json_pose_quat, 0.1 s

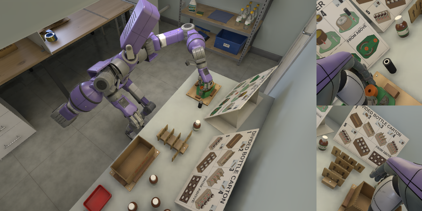R 410 -305 238, 0 0 -100, 100 0 0, 96, tips 15 -12 123, 21 106 124, 4 106 125, -13 107 122. L 547 195 91, -1 0 -100, -93 37 1, 18, tips 13 -30 124, 24 -63 125, 6 -64 124, -10 -40 62. Base. Camera 794 -569 935, -38 46 -81, 80 60 -3
{"right": {"position": [0.410, -0.305, 0.238], "rotation": [0.000, -0.707, -0.707, 0.000], "gripper": 0.096, "thumb": [0.015, -0.012, 0.123], "index": [0.021, 0.106, 0.124], "middle": [0.004, 0.106, 0.125], "ring": [-0.013, 0.107, 0.122]}, "left": {"position": [0.547, 0.195, 0.091], "rotation": [0.004, 0.561, -0.827, -0.003], "gripper": 0.018, "thumb": [0.013, -0.030, 0.124], "index": [0.024, -0.063, 0.125], "middle": [0.006, -0.064, 0.124], "ring": [-0.010, -0.040, 0.062]}, "base": [0.000, 0.000, 0.000]}

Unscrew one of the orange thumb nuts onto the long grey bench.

{"left": {"position": [0.548, 0.194, 0.091], "rotation": [0.001, 0.736, -0.677, -0.003], "gripper": 0.003, "thumb": [0.019, -0.057, 0.114], "index": [0.022, -0.048, 0.120], "middle": [0.005, -0.051, 0.119], "ring": [-0.010, -0.040, 0.059]}}
